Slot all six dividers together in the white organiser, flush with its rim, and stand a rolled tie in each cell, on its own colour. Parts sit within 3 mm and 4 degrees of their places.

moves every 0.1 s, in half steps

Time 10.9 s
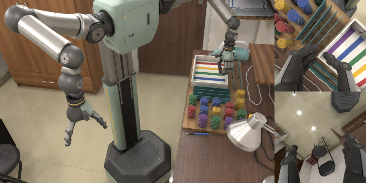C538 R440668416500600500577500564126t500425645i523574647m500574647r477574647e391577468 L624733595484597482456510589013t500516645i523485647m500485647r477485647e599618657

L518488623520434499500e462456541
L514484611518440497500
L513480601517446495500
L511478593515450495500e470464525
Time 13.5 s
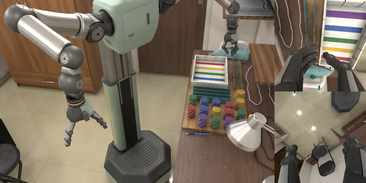C538 R440669416500600500577500564126t500425645i523574647m500574647r477574647e391576468 L649724635507600499404507526013t500516645i523485647m500485647r477485647e590606666

L566554481498500490500
L545578489499500492500
L523590494
L508588499
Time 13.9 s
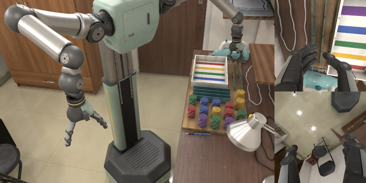C538 R440668416500600500577500564126t500425645i523574647m500574647r477574647e391576468 L658741632511599498404511526013t500516645i523485647m500485647r477485647e599617658

L500570500
L498548500500500498500
L496522503
hold
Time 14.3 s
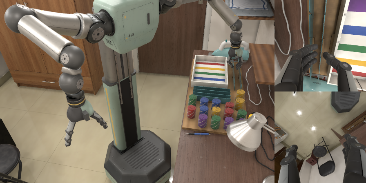C538 R440668416500600500577500564126t500425645i523574647m500574647r477574647e391576468 L658750632511599498404511526013t500516645i523485647m500485647r477485647e601623654

hold
hold
hold
L500510500
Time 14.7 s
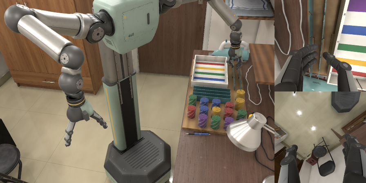C538 R440668416500600500577500564126t500425645i523574647m500574647r477574647e391576468 L658750632512599498404512526013t500516645i523485647m500485647r477485647e601623654

L498522502
L498532502
L498536502
L498534500
